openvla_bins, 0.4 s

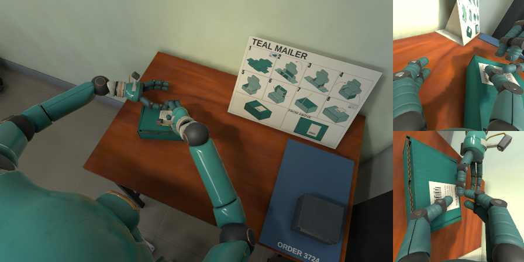R -97 -67 930, -41 -33 85, 7 -94 -33, 20, tips 0 -20 145, 12 18 146, -12 18 147. L -122 -132 1004, 96 14 22, 5 75 -66, 107, tips 0 60 146, 12 -63 147, -12 -63 147. Base. Camera 1644, -1 -46 -89

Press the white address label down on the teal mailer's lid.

132 117 143 128 127 126 41 128 128 128 128 128 128 128 128 128 123 133 138 128 128 127 223 128 129 128 128 128 128 128 128 128 128 128 128
